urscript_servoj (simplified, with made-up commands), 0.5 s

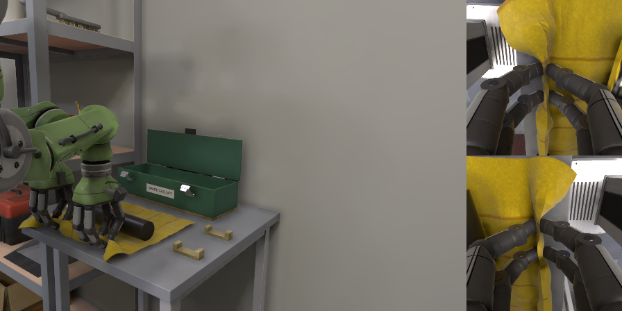R joints -31 -44 43 98 139 120 -11, 274 -82 20, 0 0 -100, -100 -2 0, 0, tips 18 -14 146, 18 0 146, -18 4 147, -18 -10 147. L joints -28 -38 29 108 137 124 -14, 271 97 20, 0 0 -100, 100 2 0, 0, tips 18 8 147, 18 -7 148, -18 -5 148, -18 10 148. Torso joints 792. Base. Camera -120 -673 332, 84 53 -16, 54 -84 5
right: servoj([-0.5429, -0.7669, 0.7525, 1.7103, 2.4268, 2.0884, -0.1854])
right: rq_move(255)
right: set_thumb([0.018, -0.014, 0.146])
right: set_index([0.018, 0.000, 0.146])
right: set_middle([-0.018, 0.004, 0.147])
right: set_ring([-0.018, -0.010, 0.147])
left: servoj([-0.4873, -0.6604, 0.5124, 1.8925, 2.3837, 2.1656, -0.2454])
left: rq_move(255)
left: set_thumb([0.018, 0.008, 0.147])
left: set_index([0.018, -0.007, 0.148])
left: set_middle([-0.018, -0.005, 0.148])
left: set_ring([-0.018, 0.010, 0.148])
set_torso([0.792])
set_base([0.000, 0.000, 0.0000])

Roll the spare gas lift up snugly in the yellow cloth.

right: servoj([-0.6623, -0.8744, 0.7110, 1.8309, 2.4499, 2.0505, -0.0455])
right: rq_move(254)
right: set_thumb([0.019, 0.015, 0.129])
right: set_index([0.018, -0.037, 0.115])
right: set_middle([-0.018, -0.036, 0.115])
right: set_ring([-0.018, 0.033, 0.117])
left: servoj([-0.6085, -0.7663, 0.4686, 2.0063, 2.4164, 2.1139, -0.0935])
left: set_thumb([0.018, -0.024, 0.126])
left: set_index([0.018, 0.035, 0.116])
left: set_middle([-0.018, 0.038, 0.115])
left: set_ring([-0.018, -0.034, 0.116])
set_base([0.000, 0.000, 0.0001])
